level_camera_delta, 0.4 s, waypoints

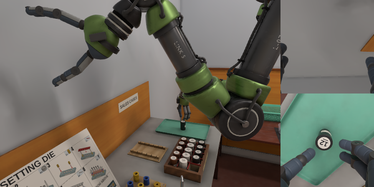R 256 503 1136, 0 100 -1, 33 -1 -94, 39, tips 0 -29 145, 12 28 146, -12 28 146. L -198 4 409, -99 13 -3, 13 99 0, 126, tips 0 75 145, 12 -74 147, -12 -74 147. Base. Camera 604, -2 28 96, 100 6 0

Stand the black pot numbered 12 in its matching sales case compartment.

R500528507501500500499t500500500i500500500m500500500 L500500499 B500500500
